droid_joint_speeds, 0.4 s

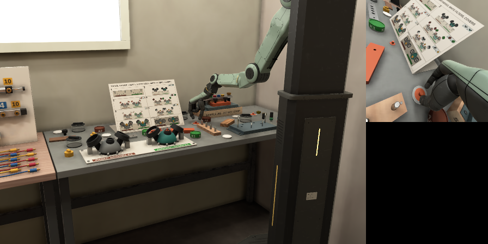R joints -20 26 56 24 -53 -42, 650 297 38, 0 0 -100, 61 80 0, 12, tips 19 35 149, 20 78 150, 8 52 89, -13 48 80. Torso joints 793. Base. Camera -1286 729 568, 95 -17 -27, -18 -98 0

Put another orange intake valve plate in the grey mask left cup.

[0.00, 0.06, -0.25, 0.06, 0.17, -0.10, 0.95, 0.000, 0.017, 0.000, 0.001, -0.009, 0.000, 0.000, 0.000, 0.000, 0.000, 0.000, 0.000, 0.000, 0.000, 0.000, 0.000]
